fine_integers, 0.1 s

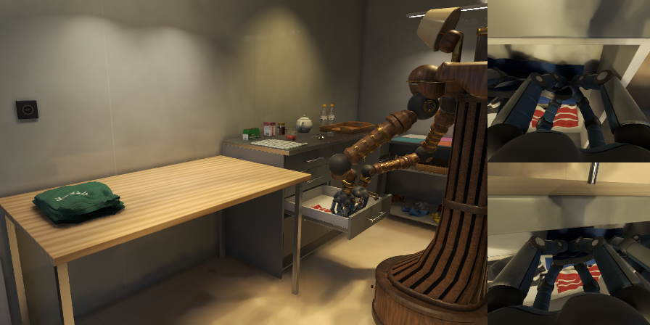R 519 -46 519, 16 26 -95, 66 69 30, 7, tips 0 -14 176, 11 -3 174, -2 13 175, -14 2 175. L 535 82 517, 17 0 -98, -70 71 -13, 20, tips 0 22 177, 18 0 177, 1 -17 176, -17 2 177. Base. Camera -430 1926 1319, 68 -70 -22, -72 -70 0
51908,-4618,51881,11262,28322,4771,733,0,-1419,17553,1140,-250,17402,-185,1275,17490,-1369,150,17490,53510,8200,51724,-11423,27523,-1055,1990,0,2203,17651,1817,-5,17651,61,-1747,17626,-1698,215,17692,0,0,0

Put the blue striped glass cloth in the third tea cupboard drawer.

51904,-4615,51881,11262,28320,4777,2575,0,-2344,17915,2366,26,17968,75,2348,17957,-2334,-61,17949,53492,8172,51730,-11422,27524,-1059,2821,0,2331,17814,2318,-42,17815,54,-2299,17791,-2256,109,17860,-2,5,-3
